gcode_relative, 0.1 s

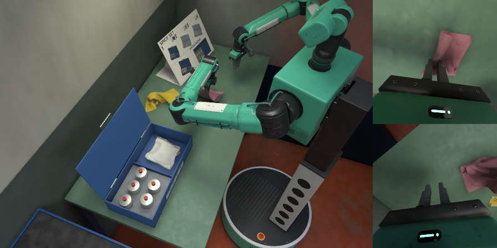R 529 -237 997, -1 0 -100, 1 100 0, 20. L 564 -17 932, 0 1 -100, 34 -94 0, 11. Base. Camera -140 946 2135, 41 -46 -78, -75 -66 -1

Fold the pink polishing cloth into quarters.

T2 G91 G1 X0.5 Y0.5 Z1.1 A0.0 B0.0 C0.0 S7.1
